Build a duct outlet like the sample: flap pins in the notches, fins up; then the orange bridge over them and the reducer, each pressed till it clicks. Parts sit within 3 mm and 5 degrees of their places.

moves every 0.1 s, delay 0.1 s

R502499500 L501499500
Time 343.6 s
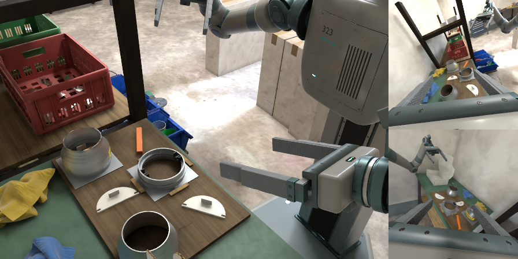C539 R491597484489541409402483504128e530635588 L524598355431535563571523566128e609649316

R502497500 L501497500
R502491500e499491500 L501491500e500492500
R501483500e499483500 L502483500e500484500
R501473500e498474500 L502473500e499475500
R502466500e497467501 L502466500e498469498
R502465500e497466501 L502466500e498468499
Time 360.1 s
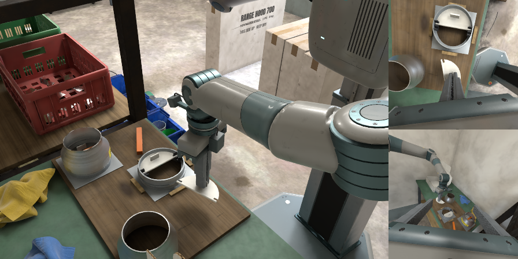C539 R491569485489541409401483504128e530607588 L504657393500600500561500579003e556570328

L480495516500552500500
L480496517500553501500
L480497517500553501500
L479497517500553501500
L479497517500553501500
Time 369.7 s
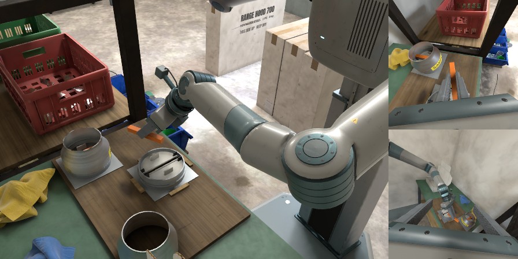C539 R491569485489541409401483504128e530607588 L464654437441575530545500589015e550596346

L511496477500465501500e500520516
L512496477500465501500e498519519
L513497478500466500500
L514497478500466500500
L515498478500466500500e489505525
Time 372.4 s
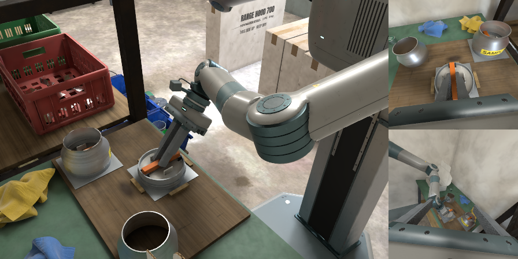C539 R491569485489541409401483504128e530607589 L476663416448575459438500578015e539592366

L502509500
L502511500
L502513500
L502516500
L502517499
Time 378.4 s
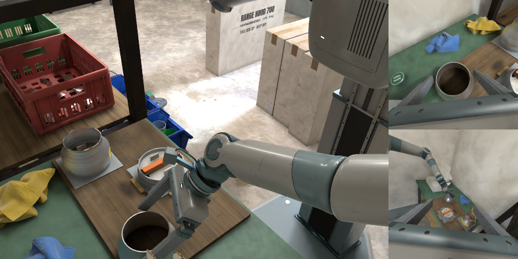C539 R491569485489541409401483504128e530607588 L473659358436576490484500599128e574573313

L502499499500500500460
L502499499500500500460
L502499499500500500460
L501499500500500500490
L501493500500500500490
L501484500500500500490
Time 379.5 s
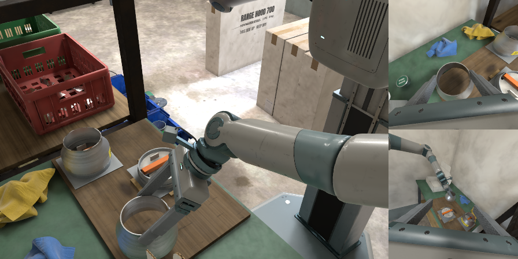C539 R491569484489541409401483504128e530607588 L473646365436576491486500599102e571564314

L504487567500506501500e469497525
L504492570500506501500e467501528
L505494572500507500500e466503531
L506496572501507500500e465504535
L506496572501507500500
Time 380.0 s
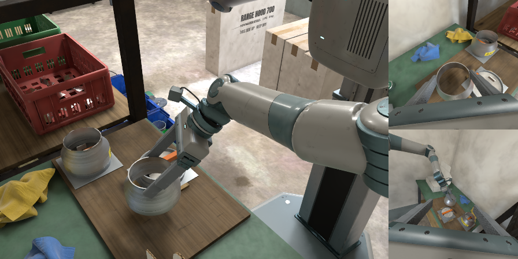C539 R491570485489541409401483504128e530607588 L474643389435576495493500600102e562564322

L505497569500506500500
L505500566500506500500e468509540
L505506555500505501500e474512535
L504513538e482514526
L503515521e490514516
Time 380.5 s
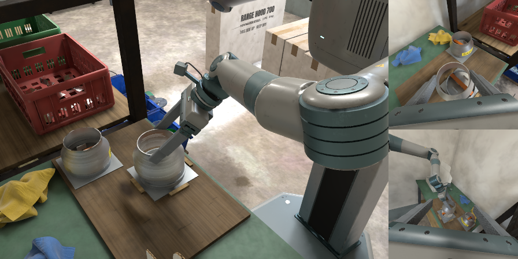C539 R491569485489541409401483504128e530607588 L476645415435576501501500600102e548567338

Le496510507
hold
L502501501
hold
hold
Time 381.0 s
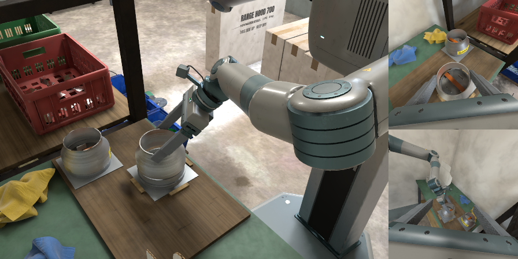C539 R491569484489541409401483504128e530607588 L476647417435576501502500600102e547570340

hold
L501500500
L501502500
L501504500
L501505501
L502506501500500499500
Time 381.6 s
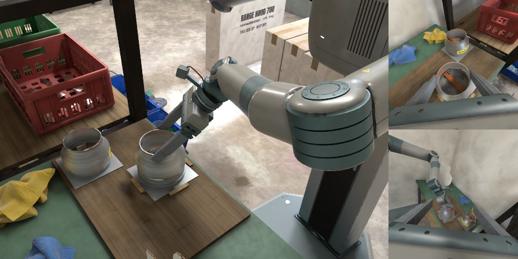C539 R491569484489541409401483504128e530607588 L476648418435576501502500600102e547571340

L502506500
L502506500
L502508500500500500500
L502510499
L502512499
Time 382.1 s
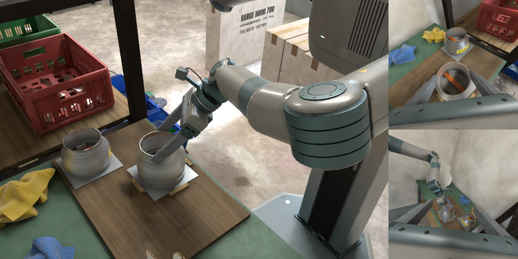C539 R491569485489541409401483504128e530607588 L476650418435576500502501600102e546572341

L503513498
L503515498
L503517498
L503519497
L503520497
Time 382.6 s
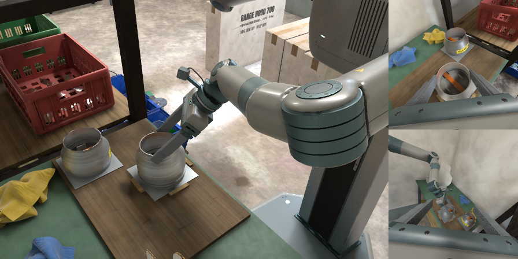C539 R491569485489541409401483504128e530607588 L475650419433575498503505600102e545573343

L504522497
L501499499500500500500
hold
L502498498502499499500
hold
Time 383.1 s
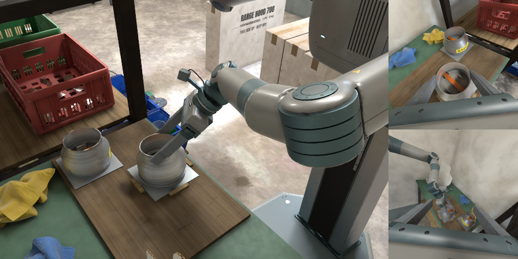C539 R491570485489541409401484504128e530607589 L475652419433574498503506600102e545574343

R504498501 L502494500
hold
L501496501
L501494500
L501490500e498492502
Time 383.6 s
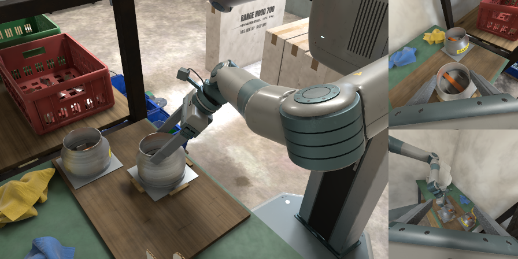C539 R491569485489541409401483504128e530607588 L475651418433575498503505600102e545574343

L502488500e498491502
L502488500e498491502
Le499493500
hold
hold
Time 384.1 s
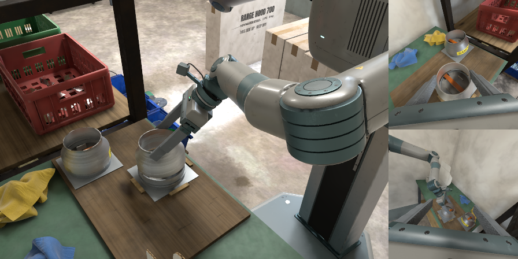C539 R491569484489541409401483504128e530607588 L475647418433575498503505600102e545571343

hold
L503499499502500502500
L504499498503500504500
L505500497504500506500
L504500496504500506500
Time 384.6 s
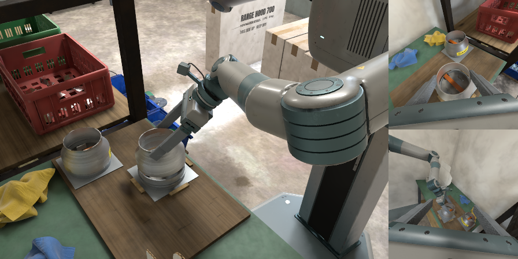C539 R491570485489541409401483504128e530607588 L475647418432573500503503600102e547572341

L504500497
L503500498502500503500
hold
hold
hold
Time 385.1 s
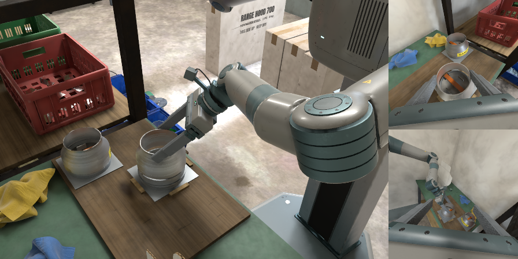C539 R491569484489541409401483504128e530607588 L476648417429570502503500600102e549575339

hold
L501500499
L501502499
L501504499
L501506500
L501507500
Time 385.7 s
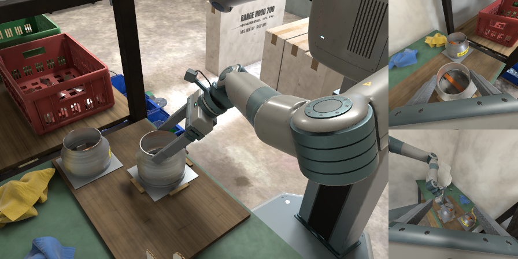C539 R491570484489541409401483504128e530607588 L476649417428570502503500600102e549576339

L501507500
L502507500
L502509500500500500500
L503511501
L501509501e499505503
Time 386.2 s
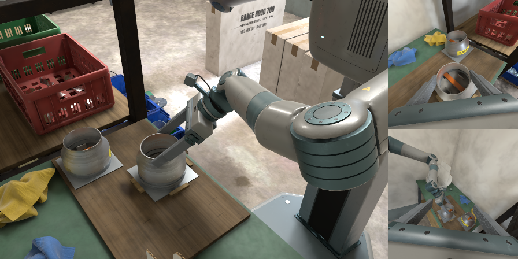C539 R491570484489541409401483504128e530607588 L476652417429570502503500600102e549578339

L502506501e499503502
L502506500e499502502
L502507500
L502509500
L501511499
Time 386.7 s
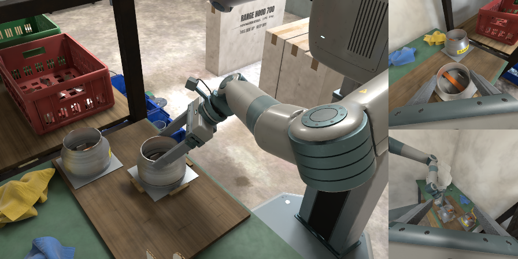C539 R491569484489541409402483504128e530607588 L476654417427569502503500600102e549580339

L501513499
L501516499
L501518499
L501520499
L501522500
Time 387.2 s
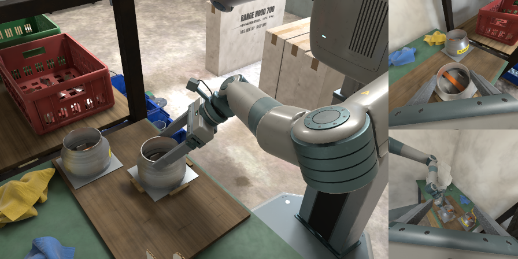C539 R491569484489541409402483504128e530607588 L476654417427568502503500600102e549581339

L500500500500500498500
hold
hold
hold
L501500500500500499500
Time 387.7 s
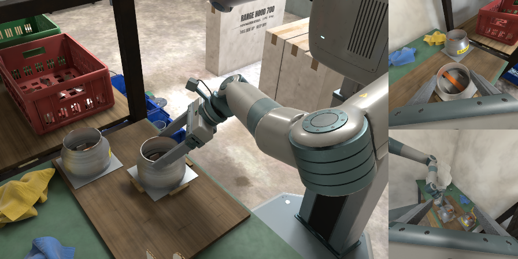C539 R490570484489541409401484504128e530607588 L476654417427569502503500600102e549581339

hold
L502498500500500500500
hold
hold
hold
L502498500500500500526
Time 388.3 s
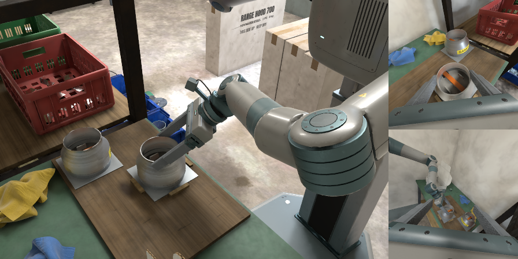C539 R491570484489541409401483504128e530607588 L476654417427569502503500600102e549581339

hold
hold
hold
L502497499
L503490499500500499500
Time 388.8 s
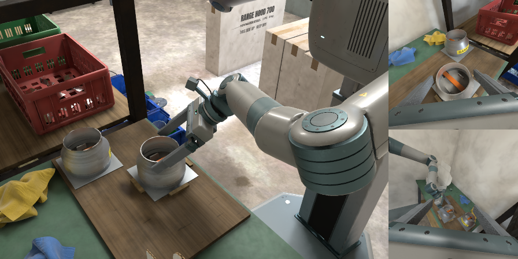C539 R491569484489541409401483504128e530607588 L476653417427569502503500600128e550581339

L507480499
L514469499e500477493
L524462498500500499500e502472490
L535459496e506472485
L543459495e508473484
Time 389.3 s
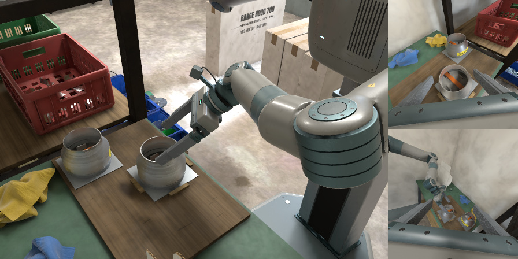C539 R491570485489541409401483504128e530607588 L481643417428570502503500600128e550573336

L546462494e509476485
L543466495e508479487
L536473495e507483489
L527480497e504487494
L517488498
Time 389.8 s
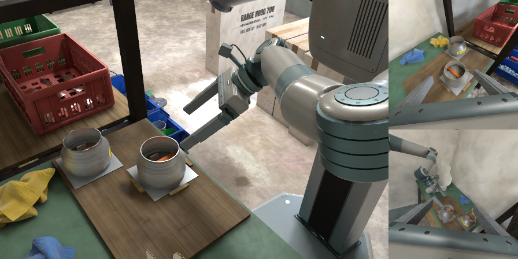C539 R491569484489541409401483504128e530607588 L496630415428570502503500600128e553565331

hold
hold
hold
hold
hold
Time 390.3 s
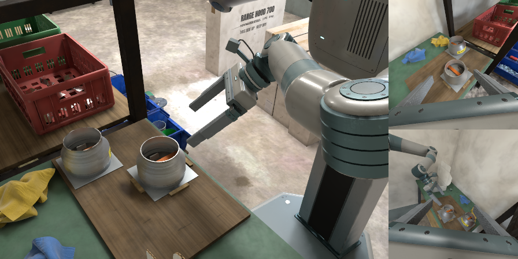C539 R491569484489541409401483504128e530607588 L498629415429570502503500600128e553564331

hold
hold
hold
hold
hold
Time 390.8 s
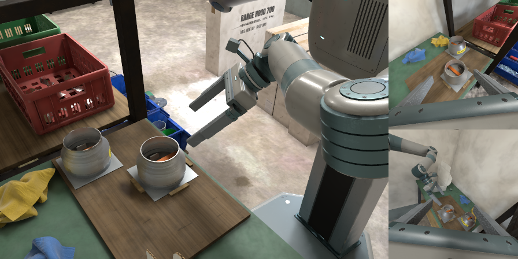C539 R491569484489541409401483504128e530607588 L498629415429570502503500600128e553564331

done
